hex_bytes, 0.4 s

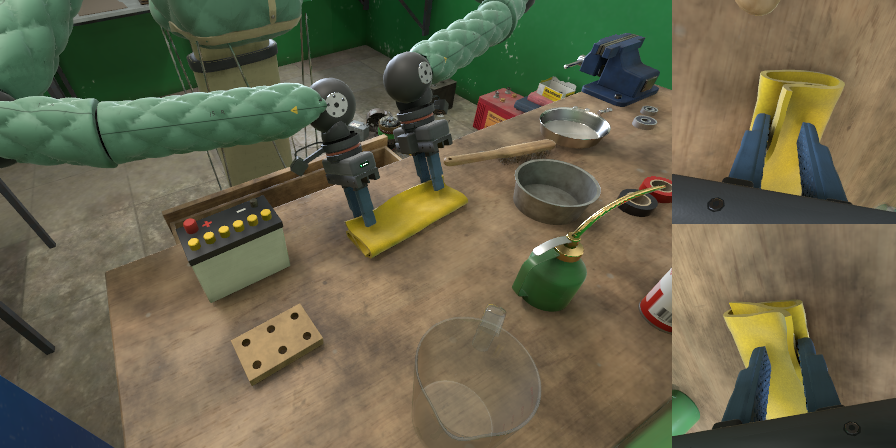R 29 479 504, 26 88 -39, -49 47 74, 24. L 171 478 597, 26 88 -39, 49 -47 -73, 24. Base. Camera 1396, -3 70 71, 100 5 0

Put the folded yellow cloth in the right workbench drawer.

82B85769C6C482F8CBC7C8217A56A093D824732C82800800800
